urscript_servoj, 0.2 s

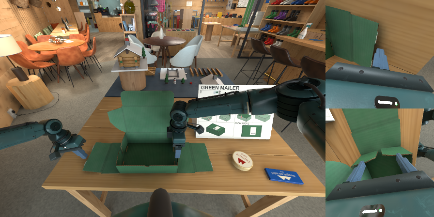R joints 91 21 -114 92 89 -66 -17, 454 -69 92, 1 -1 -100, -100 2 -1, 88. L joints 73 63 -103 80 104 -58 9, 450 376 27, -1 -27 -96, 1 96 -27, 0. Torso joints 449. Base. Head -1 39. Camera 113 -1 589, 78 -1 -63, -2 -100 0
servoj([1.5877, 0.3583, -1.9939, 1.6047, 1.5615, -1.1605, -0.3048]) # right
rq_move(50) # right
servoj([1.2683, 1.0987, -1.7925, 1.3935, 1.8189, -1.0106, 0.1547]) # left
rq_move(255) # left
set_torso([0.449])
set_base([0.000, 0.000, 0.0000])
set_head([-0.0158, 0.6804])

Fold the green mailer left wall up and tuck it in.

servoj([1.5606, 0.3541, -2.0117, 1.5939, 1.5437, -1.1377, -0.3031]) # right
rq_move(46) # right
servoj([1.1755, 1.0790, -1.7282, 1.2899, 2.0021, -0.9947, -0.0336]) # left
rq_move(254) # left
set_torso([0.448])
set_base([0.000, 0.000, 0.0002])
